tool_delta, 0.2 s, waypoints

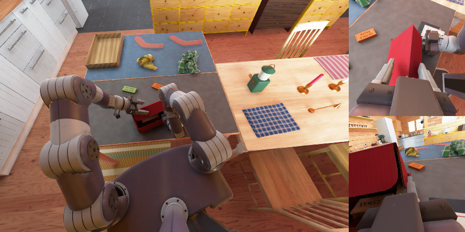R -77 753 502, -42 12 90, 91 1 42, 6. L -190 671 442, 59 74 32, 41 6 -91, 66. Base. Camera 851, -1 87 50, 100 1 0

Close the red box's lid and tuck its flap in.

R500500500500500501499 L495498504501500500501 B500500500
